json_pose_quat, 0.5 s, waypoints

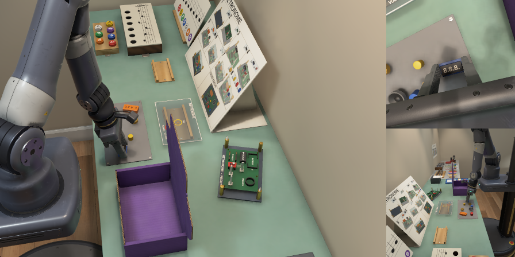R 299 205 27, 27 -4 -96, -14 -99 0, 40. Base. Camera 290 -728 1054, 16 68 -71, 98 -21 3
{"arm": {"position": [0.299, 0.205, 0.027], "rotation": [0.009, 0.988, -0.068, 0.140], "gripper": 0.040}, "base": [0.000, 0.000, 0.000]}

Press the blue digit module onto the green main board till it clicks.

{"arm": {"position": [0.299, 0.205, 0.029], "rotation": [0.006, 0.987, -0.068, 0.142], "gripper": 0.052}}
